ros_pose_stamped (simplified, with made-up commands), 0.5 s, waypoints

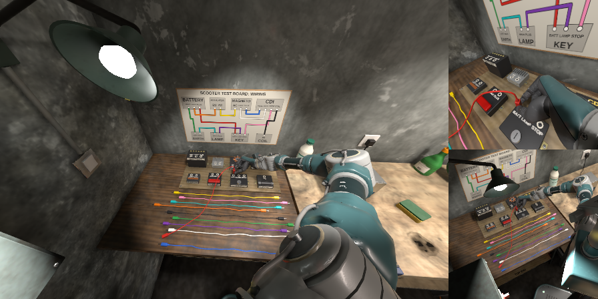R 506 -456 70, 26 65 -71, 93 -37 0, 0, tips 15 37 124, 16 57 126, 7 45 63, -10 43 56, -22 42 51. Base. Camera 118 -60 717, 58 -47 -66, -63 -77 0
pose: {position: {x: 0.5058, y: -0.4563, z: 0.0702}, orientation: {x: -0.767, y: -0.518, z: -0.313, w: 0.211}}
gripper: {position: 0.0000}
thumb: {thumb_x: 0.0152, thumb_y: 0.0366, thumb_z: 0.1237}
index: {index_x: 0.0160, index_y: 0.0568, index_z: 0.1258}
middle: {middle_x: 0.0067, middle_y: 0.0450, middle_z: 0.0630}
ring: {ring_x: -0.0105, ring_y: 0.0427, ring_z: 0.0557}
little: {little_x: -0.0219, little_y: 0.0416, little_z: 0.0506}
base: {forward: 0.0000, left: 0.0000, turn_left: 0.000}

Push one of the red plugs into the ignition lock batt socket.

pose: {position: {x: 0.5062, y: -0.4545, z: 0.0562}, orientation: {x: -0.767, y: -0.518, z: -0.313, w: 0.212}}
thumb: {thumb_x: 0.0200, thumb_y: 0.0682, thumb_z: 0.1086}
index: {index_x: 0.0229, index_y: 0.0233, index_z: 0.1077}
middle: {middle_x: 0.0066, middle_y: 0.0450, middle_z: 0.0630}
ring: {ring_x: -0.0102, ring_y: 0.0426, ring_z: 0.0558}
little: {little_x: -0.0211, little_y: 0.0408, little_z: 0.0512}
base: {forward: -0.0002, left: -0.0001, turn_left: 0.000}
